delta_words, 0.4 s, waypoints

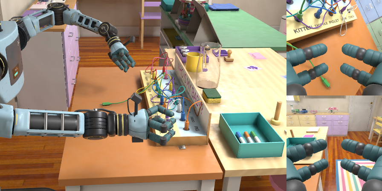R 102 471 838, 100 0 9, 9 -1 -100, 19, tips 19 -18 109, 19 18 109, -19 18 109, -19 -18 109. L -50 538 1411, 45 57 -69, -40 -56 -73, 20, tips 19 18 109, 19 -18 109, -19 -18 109, -19 18 109. Base. Camera 696, 1 42 91, 100 -2 0

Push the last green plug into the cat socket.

R right 0 close 1t500500500i500500500m500500500r500499500 L left 55 up 1 near 13 tipaway 16 ccw 5 tipleft 25t500500500i500500500m500500500r500500500 B500500500
